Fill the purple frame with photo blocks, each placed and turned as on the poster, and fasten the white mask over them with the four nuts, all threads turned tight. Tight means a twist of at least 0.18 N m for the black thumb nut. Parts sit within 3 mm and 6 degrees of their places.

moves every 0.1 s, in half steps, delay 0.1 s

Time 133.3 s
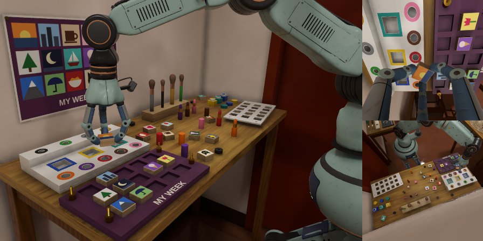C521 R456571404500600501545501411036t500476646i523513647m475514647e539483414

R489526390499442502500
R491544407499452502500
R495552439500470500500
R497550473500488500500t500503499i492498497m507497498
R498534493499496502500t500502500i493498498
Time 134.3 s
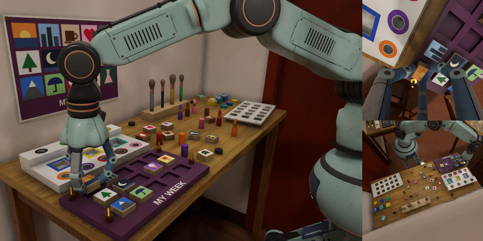C521 R454584377499600500583501444036t500476646i523513647m475514647e534495400

R504504501
R503506502
R502508501
R500508500
R500508500
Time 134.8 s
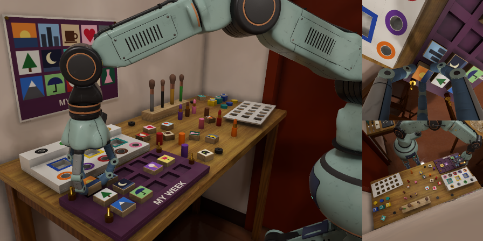C521 R455585377499600500583501444036t500476646i523513647m475514647e534495400

R500506500
hold
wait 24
Rt500501499i494499498m507499498
Ri497499499m503500499
Rt500499500i501500500m499500500
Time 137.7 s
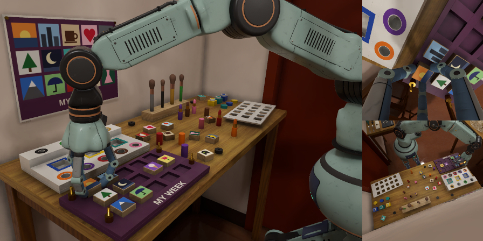C521 R455586377499600500583501444036t500476646i523513647m475514647e534496400

Rt500497500i502501500m498501500
Rt500495500i504503500m496502500
Rt500494500i506503500m496503500
Ri506504500
Ri506503500m501501499
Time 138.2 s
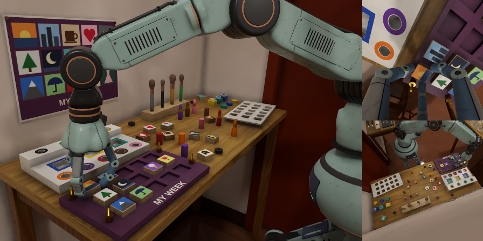C521 R455586377499600500583501444043t500471646i524514646m471516647e534496400

Ri506503500m503499499
Ri507502501m503499500
hold
R498500499i507501502
hold
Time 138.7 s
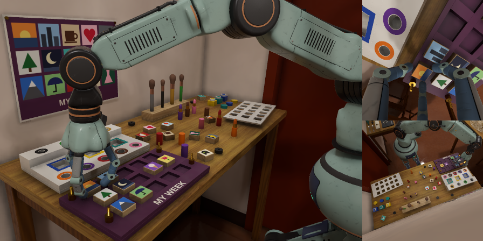C521 R455586377499600500583501444046t500469646i525516645m472516647e534496400

R498490499i507501502
R499472502
R506458522500508500500
R514456552500522500500i501500500
R518464580498538499500i496499499
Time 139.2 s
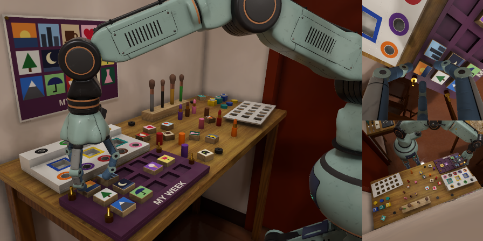C521 R455581378499600501581501442050t500469646i532517648m473516647e535493401

R523480601498552499500
R527492612500564500500i496499499
R528496615500568500500
R527498612500570500500
R525500608501572498500
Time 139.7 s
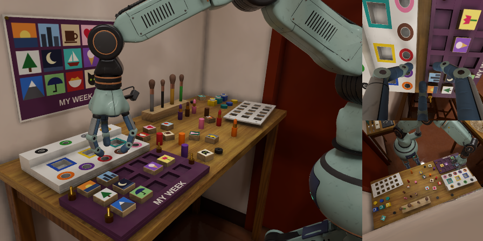C521 R461576406499600500543500410047t500469646i528516646m473516647e541480416

R525500608501572498500
R525500608500572500500
R527502612500570500500
R528502615500568500500
R526504606500562500500
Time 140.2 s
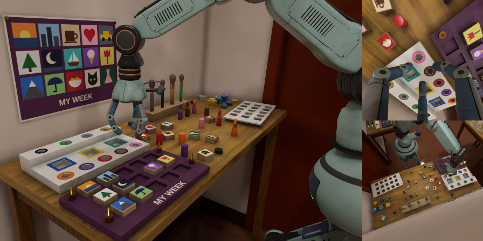C521 R468576436500600500475500403047t500469646i528516646m473516647e545475429

R523510597501552498500
R517518575501538498500
R510528547500522500500
R506522522500510500500
R502508507
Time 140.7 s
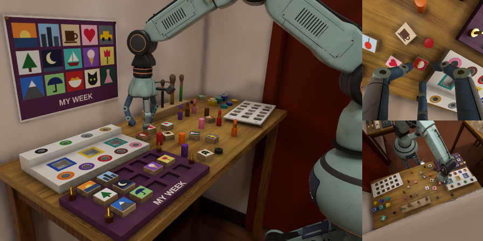C521 R473580459500600500437500422047t500469646i528516646m473516647e547476439

hold
hold
R498512499500496500500t500499500m499501500
R497524500
R497532500500496500500
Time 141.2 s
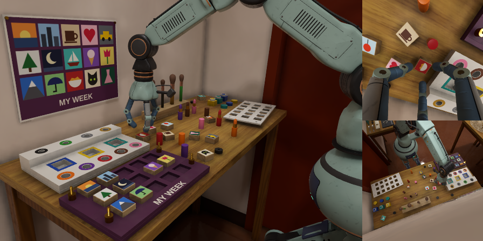C521 R473583460500600500437500422047t500468646i528516646m473516647e546477440

R500534500
R500530500
R500524500
R500512500
hold
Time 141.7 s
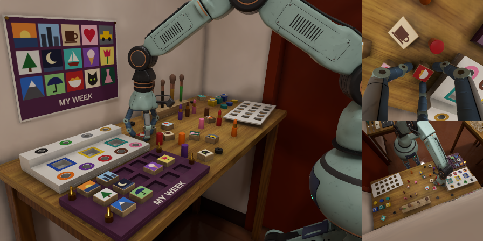C521 R473591460500600500438500421048t500468646i528516646m472517647e543481441

hold
Rt500511500i491495500m510494499
Rt500502499i496498499m505497498
Rt500503500i497498500m504498500
Rt500504500i500501500m500501500
Rt500503501
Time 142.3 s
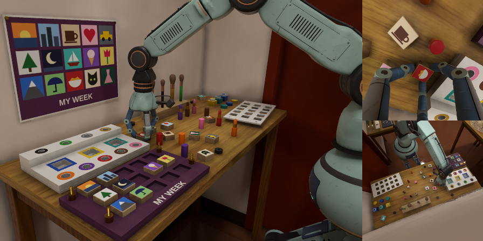C521 R473591460500600500438500421040t500472646i525514647m475514647e543482441

Rt500504500
Rt500500499i497499499m503498499
Rt500504498i493496497m508495497
R500494500
R500482500m507497498
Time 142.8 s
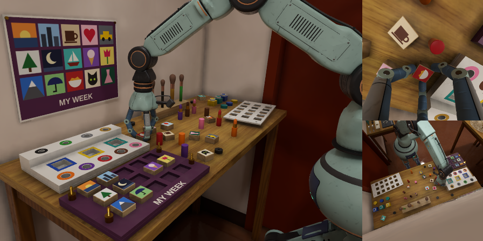C521 R473590460500600500438500421037t500476646i524514646m476513646e543482441

R502464494500496500500
R504442481500492500500
R510436453500478500500
R517446416501456498500
R522466395501438498500
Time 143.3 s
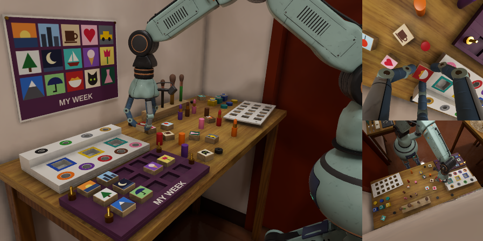C521 R474578452500600500449500414036t500476646i524513646m476513646e548474437

R524484389500430500500
R524496389500428500500
R523500391500426500500
R522500392498426499500
R521500394498428499500
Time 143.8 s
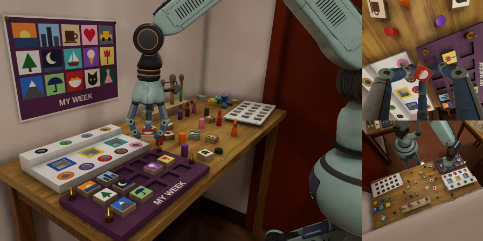C521 R482575422499600501515501401036t500476646i524513646m476513646e554464425

R522502392500428500500
R524502389500428500500
R526510390500432500500
R522520399500440500500
R516532425498458499500
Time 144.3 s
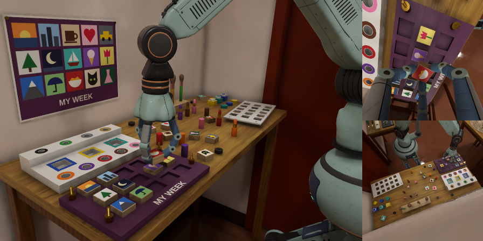C521 R489576393499600501573501432036t500476646i524513646m476513646e556462413

R509542457498478499500
R503536482498490499500
R501516496
hold
hold
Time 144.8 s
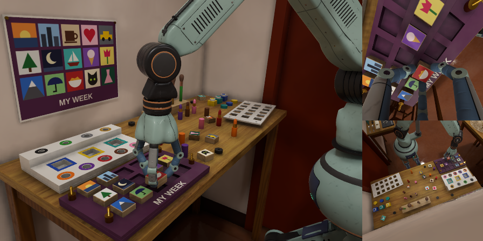C521 R491584384500600500583500445036t500476646i524513646m476513646e553465408

R500500500
R500502500
R503504500500502500500
R503506500
R501508498
R500510500
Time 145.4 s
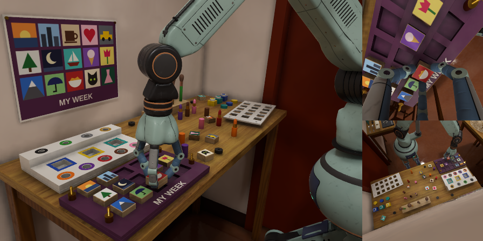C521 R491584384500600500583500444036t500476646i524513646m476513646e553466408

R500510500
R500508500
hold
hold
hold
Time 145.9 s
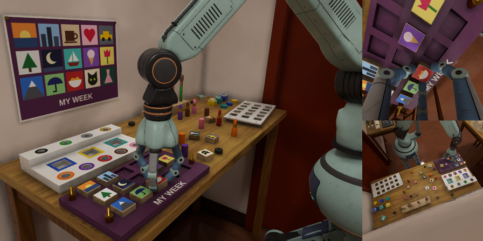C521 R491586384500600500583500444036t500476646i524513646m476513646e552467407

Rt500502499i497499499m503499499
Rt500499500i499500500m501500500
Rt500498500i502501500m498501500
Rt500496500i503502500m497502500
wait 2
Rt500498500i499500500
